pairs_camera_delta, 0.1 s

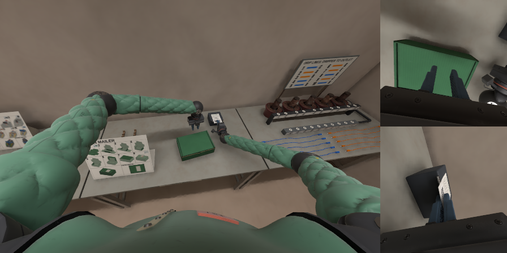R 249 -43 1152, -13 -65 75, -2 -75 -66, 4. L 40 11 974, 0 63 78, 95 -23 19, 30. Base. Head 0 50. Camera 937, 0 -64 -77

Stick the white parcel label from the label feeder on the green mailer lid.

R: rotation rx=-0.5 ry=+0.0 rz=+0.0 grip=+14 | L: position x=+0 y=+0 z=+0 | base forward=+0 left=+0 turn_left=+0.0 | head pan=+0.1 tilt=+0.0
